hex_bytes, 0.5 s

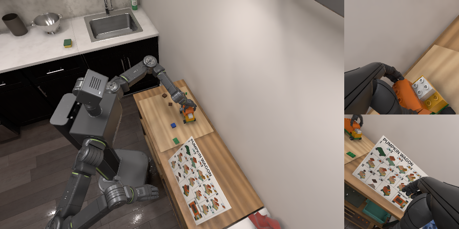R -104 916 169, 0 100 0, 94 0 33, 81, tips 13 -10 103, 18 89 104, 3 90 105, -11 90 102, -24 88 86. L 153 1130 785, 0 100 -1, -96 -1 -27, 58, tips 13 -4 105, 20 -75 105, 5 -75 105, -8 -35 47, -18 -35 43. Base. Camera 2068, 2 83 55, 100 -2 0

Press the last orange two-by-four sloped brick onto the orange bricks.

7FD7FC8008008008000008008008008008008008008008008008008008008008007F880087881E80681C7908057207A77FE8757E67F486F7E67FB7EF7F7800800800800800800
